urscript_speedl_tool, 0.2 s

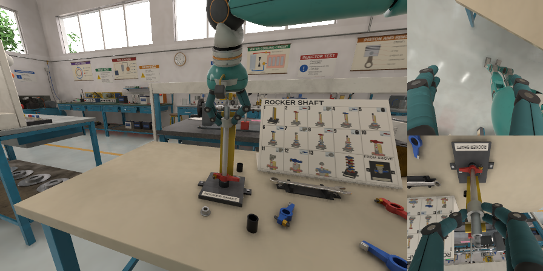R 63 64 417, 9 88 47, -97 -3 25, 23, tips 0 -21 145, 12 19 146, -12 20 147. L -366 -61 102, -1 100 0, 100 1 7, 126, tips 0 75 145, 12 -74 147, -12 -74 147. Base. Head 5 15. Camera 282, 0 26 97, 100 0 0

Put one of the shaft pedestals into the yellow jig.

speedl(in_tool([0.051, -0.002, 0.105, 0.00, 0.00, 0.00]), a=5) # right
rq_move(239) # right
set_thumb([0.000, 0.000, 0.000]) # right
set_index([0.000, 0.000, 0.000]) # right
set_middle([0.000, 0.000, 0.000]) # right
speedl(in_tool([0.000, 0.000, 0.000, 0.00, 0.00, 0.00]), a=5) # left
rq_move(0) # left
set_thumb([0.000, 0.000, 0.000]) # left
set_index([0.000, 0.000, 0.000]) # left
set_middle([0.000, 0.000, 0.000]) # left
set_base([0.000, 0.000, 0.00])
set_head([0.00, 0.00])
